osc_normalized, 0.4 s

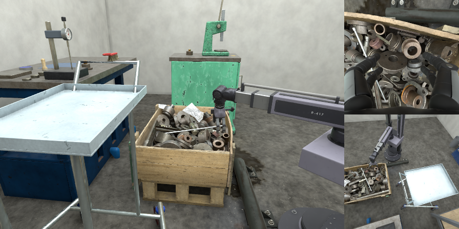R 694 90 285, 14 -21 -97, -78 58 -24, 91, tips 18 -54 147, 18 53 146, -18 53 146, -18 -54 147. Camera -153 1117 868, 74 -57 -36, -61 -79 -1

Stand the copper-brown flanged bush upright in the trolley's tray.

[0.000, -0.002, -0.205, -0.017, -0.011, 0.001, -0.45, 0.000, 0.000, 0.000, 0.000, 0.000, 0.000, 0.000, 0.000, 0.000, 0.000, 0.000, 0.000]
